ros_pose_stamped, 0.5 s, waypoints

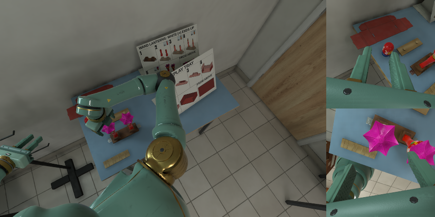R 357 -213 271, 1 0 -100, 23 -97 0, 84. L 529 19 300, 38 -76 -54, -89 -45 1, 30. Base. Camera 23 -175 997, 24 -33 -91, -78 -63 3
right_pose: {position: {x: 0.3567, y: -0.2132, z: 0.2714}, orientation: {x: 0.993, y: 0.114, z: 0.003, w: 0.000}}
right_gripper: {position: 0.0839}
left_pose: {position: {x: 0.5293, y: 0.0195, z: 0.2996}, orientation: {x: 0.747, y: -0.459, z: 0.409, w: 0.254}}
left_gripper: {position: 0.0298}
base: {forward: 0.0000, left: 0.0000, turn_left: 0.000}

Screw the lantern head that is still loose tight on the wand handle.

right_pose: {position: {x: 0.3097, y: -0.2175, z: 0.3118}, orientation: {x: 0.994, y: 0.114, z: -0.003, w: -0.002}}
left_pose: {position: {x: 0.5289, y: 0.0194, z: 0.2996}, orientation: {x: 0.747, y: -0.459, z: 0.409, w: 0.254}}
base: {forward: 0.0001, left: 0.0001, turn_left: 0.000}
